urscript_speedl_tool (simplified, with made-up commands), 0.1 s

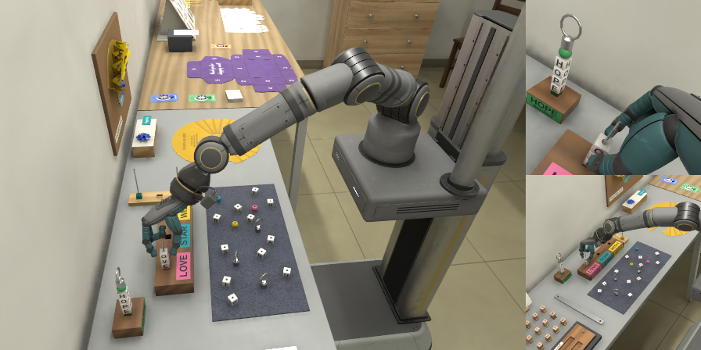R -169 589 518, 5 94 -34, -99 0 -14, 15, tips 13 19 105, 13 56 106, 6 37 55. Camera 665, 3 60 80, 100 -5 0

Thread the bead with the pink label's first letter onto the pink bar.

speedl(in_tool([-0.095, -0.030, -0.066, 0.02, 0.03, -0.09]), a=5)
rq_move(184)
set_thumb([0.000, 0.012, 0.001])
set_index([0.000, 0.000, 0.000])
set_middle([0.000, -0.001, 0.020])
